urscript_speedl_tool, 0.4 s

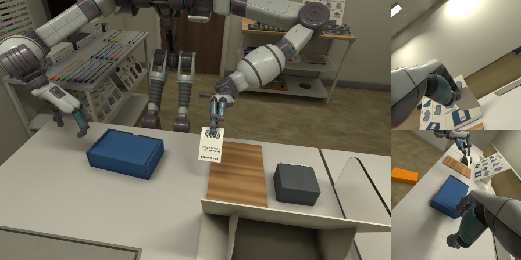R -423 540 708, -12 99 4, 94 13 -30, 69, tips 21 13 153, 30 103 155, 6 103 154. L 80 503 660, -15 55 -82, 7 84 54, 0, tips 21 -50 153, 25 -65 155, 9 -56 79. Base. Camera 681, 2 61 79, 100 -3 0

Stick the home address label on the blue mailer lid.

speedl(in_tool([0.000, 0.000, 0.000, 0.00, 0.00, 0.00]), a=5) # right
rq_move(107) # right
set_thumb([0.000, 0.000, 0.000]) # right
set_index([0.000, 0.000, 0.000]) # right
set_middle([0.000, 0.000, 0.000]) # right
speedl(in_tool([0.261, 0.002, 0.008, -0.02, 0.04, -0.01]), a=5) # left
rq_move(255) # left
set_thumb([0.000, 0.000, 0.000]) # left
set_index([0.000, 0.000, 0.000]) # left
set_middle([0.000, 0.000, 0.000]) # left
set_base([0.000, 0.000, 0.000])
